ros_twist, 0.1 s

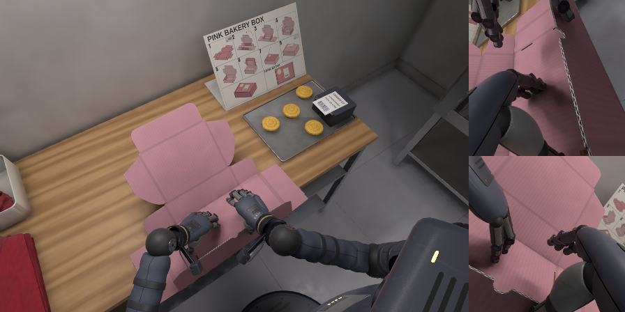R 440 -37 877, 30 1 -96, 95 2 30, 96, tips 15 -12 123, 21 106 124, 4 107 125, -13 107 121, -28 104 102. L 459 86 816, 2 -2 -100, -26 97 -2, 96, tips 15 12 123, 21 -106 124, 4 -108 126, -13 -107 121, -28 -105 102. Base. Camera 173 154 1728, 45 -29 -84, -54 -84 0

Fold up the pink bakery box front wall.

right_twist: {linear: {x: -0.103, y: -0.045, z: -0.055}, angular: {x: 0.00, y: 0.59, z: 0.00}}
right_gripper: {position: 0.095}
right_thumb: {thumb_x: 0.000, thumb_y: 0.000, thumb_z: 0.000}
right_index: {index_x: 0.000, index_y: 0.000, index_z: 0.000}
right_middle: {middle_x: 0.000, middle_y: 0.000, middle_z: 0.000}
right_ring: {ring_x: 0.000, ring_y: 0.000, ring_z: 0.000}
right_little: {little_x: 0.000, little_y: 0.000, little_z: 0.000}
left_twist: {linear: {x: 0.000, y: 0.000, z: 0.000}, angular: {x: 0.00, y: 0.00, z: 0.00}}
left_gripper: {position: 0.096}
left_thumb: {thumb_x: 0.000, thumb_y: 0.000, thumb_z: 0.000}
left_index: {index_x: 0.000, index_y: 0.000, index_z: 0.000}
left_middle: {middle_x: 0.000, middle_y: 0.000, middle_z: 0.000}
left_ring: {ring_x: 0.000, ring_y: 0.000, ring_z: 0.000}
left_little: {little_x: 0.000, little_y: 0.000, little_z: 0.000}
cmd_vel: {linear: {x: 0.000, y: 0.000}, angular: {z: 0.00}}
